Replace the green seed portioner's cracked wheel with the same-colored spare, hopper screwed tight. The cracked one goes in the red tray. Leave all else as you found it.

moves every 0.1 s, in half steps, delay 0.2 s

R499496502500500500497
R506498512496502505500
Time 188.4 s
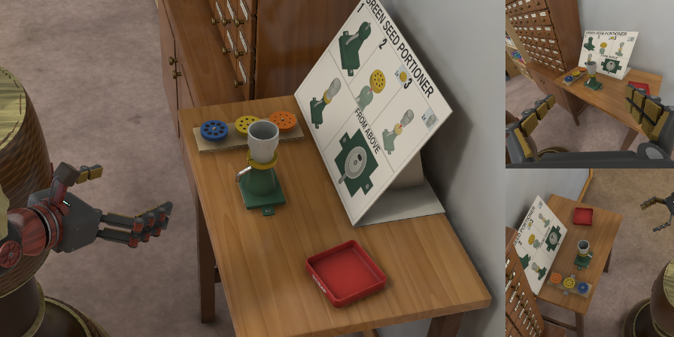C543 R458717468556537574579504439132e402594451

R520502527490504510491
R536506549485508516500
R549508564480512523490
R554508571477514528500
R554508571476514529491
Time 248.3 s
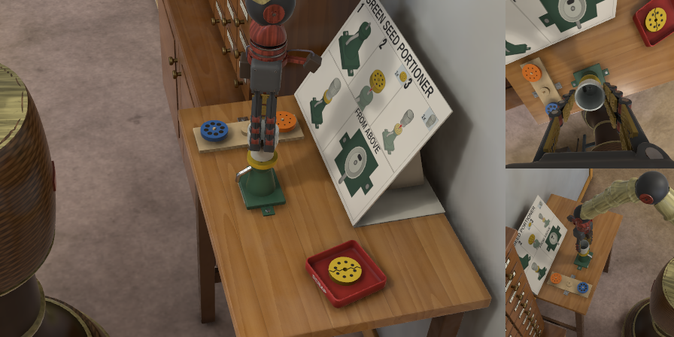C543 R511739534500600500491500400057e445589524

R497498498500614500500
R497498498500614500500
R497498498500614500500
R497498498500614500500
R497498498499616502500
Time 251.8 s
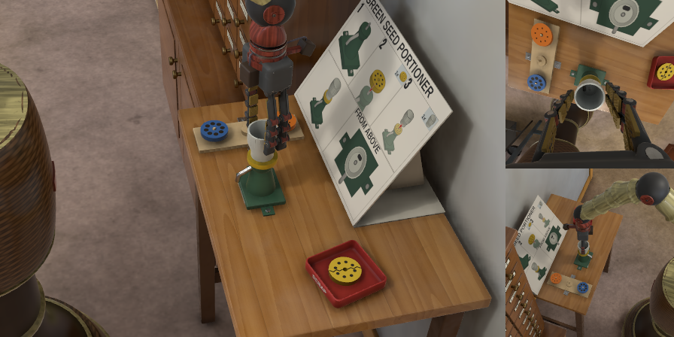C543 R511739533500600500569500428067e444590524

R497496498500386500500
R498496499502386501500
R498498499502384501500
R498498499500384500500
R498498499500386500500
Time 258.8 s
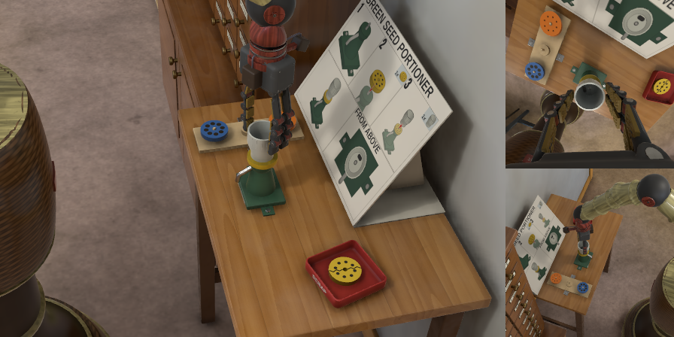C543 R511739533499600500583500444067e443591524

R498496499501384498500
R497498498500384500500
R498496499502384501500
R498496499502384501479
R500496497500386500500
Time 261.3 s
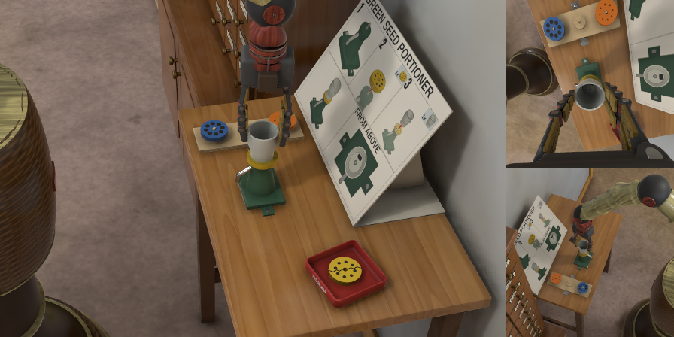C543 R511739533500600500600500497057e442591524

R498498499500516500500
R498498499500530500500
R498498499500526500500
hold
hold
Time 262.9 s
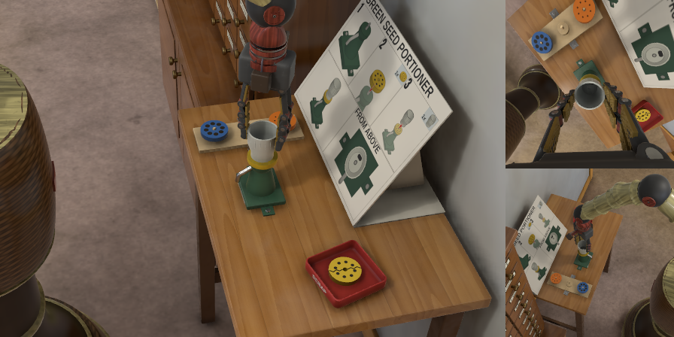C543 R511739533500600500595500470056e442591524

hold
R498498499500500500500
hold
hold
hold
R498496499
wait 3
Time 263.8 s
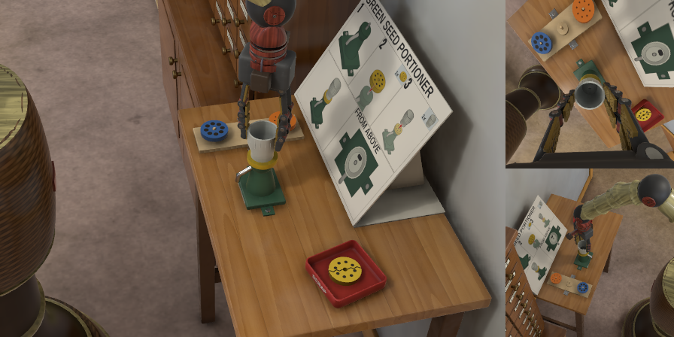C543 R511739533499600500595500470056e442591524

R498496499500500500520
hold
hold
hold
hold
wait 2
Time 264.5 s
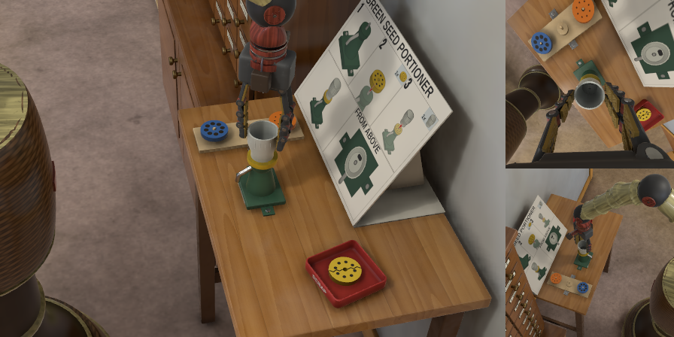C543 R511739533499600500595500470070e442591524

hold
R498492499500502500508
R497474500500506500500
R499454502502506497540
R499448502511504488540
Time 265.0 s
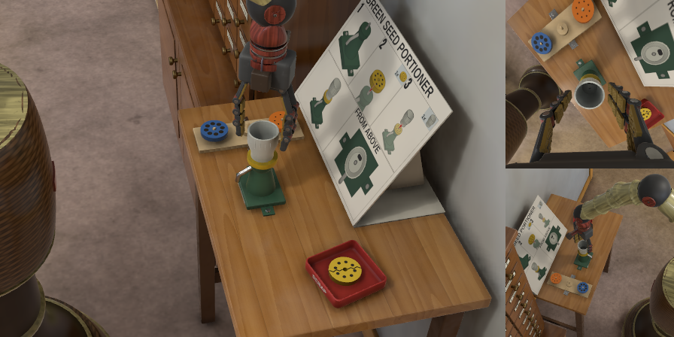C543 R511738533499600500595501468076e441590524

R498452499519502482540
R495458496522500477540
R495460494525500474540
R492462491525500474537
R488464489525500474500
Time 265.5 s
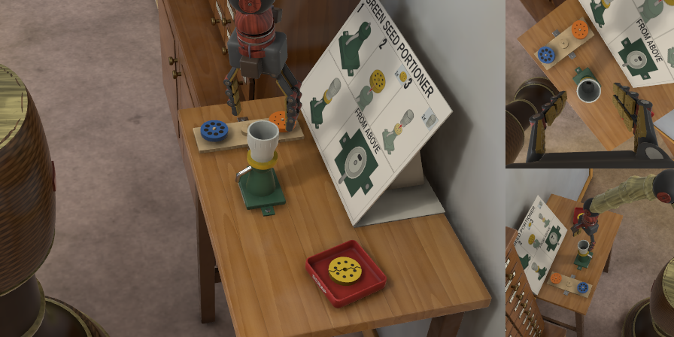C543 R510726533516598515594490466104e429581518

R485466486525500474500
R482466484525500474500
R480468483525500474500
R479468482525500474500
R480470483525500474500
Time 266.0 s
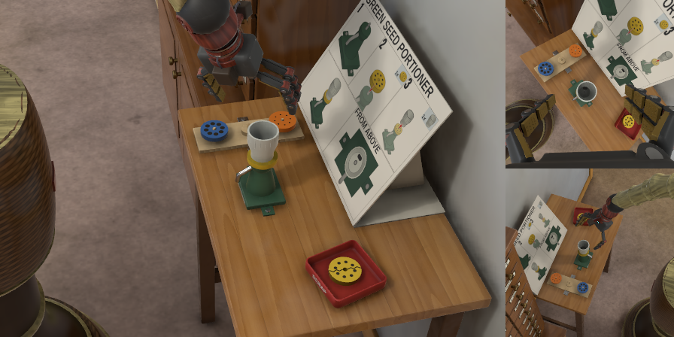C543 R507718530538586535590476462132e412580511

R485470484524500475500
R487478488517500480500
R490482490512500487500
hold
R496494499502500497500
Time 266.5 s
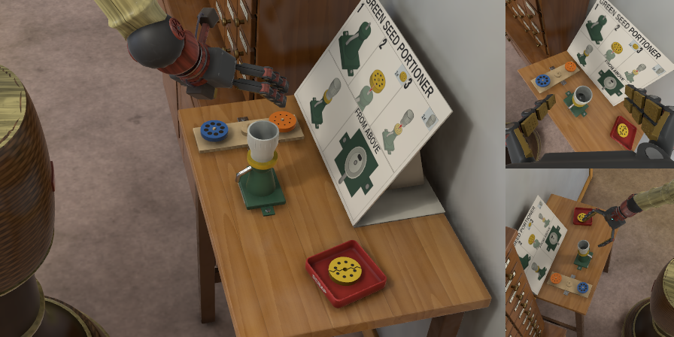C543 R503712526553569549584466457132e400584507

hold
hold
R497498500
hold
hold
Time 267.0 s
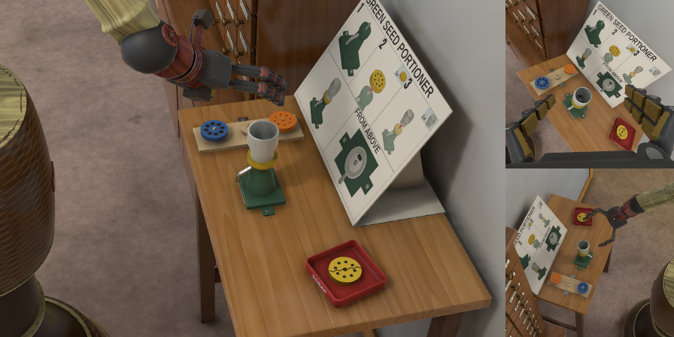C543 R503711526554568550583466457132e400585507

hold
hold
hold
hold
hold
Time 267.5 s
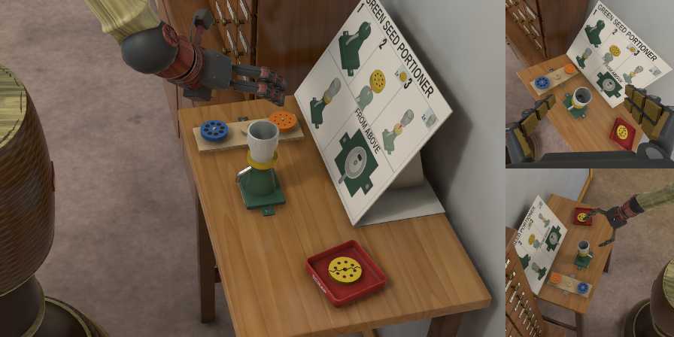C543 R503711526554568550584466457132e400585507

done
